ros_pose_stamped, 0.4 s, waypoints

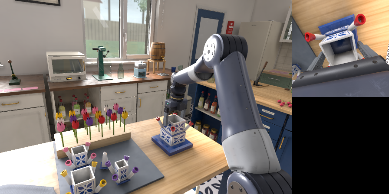R 541 -227 141, 0 1 -100, -7 -100 -1, 100. Base. Camera -6 386 553, 75 -57 -34, -59 -80 5
pose: {position: {x: 0.5410, y: -0.2268, z: 0.1410}, orientation: {x: -0.999, y: 0.037, z: 0.001, w: 0.003}}
gripper: {position: 0.0999}
base: {forward: 0.0000, left: 0.0000, turn_left: 0.000}

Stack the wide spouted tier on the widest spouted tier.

pose: {position: {x: 0.5397, y: -0.2171, z: 0.1802}, orientation: {x: -0.999, y: 0.037, z: 0.000, w: -0.001}}
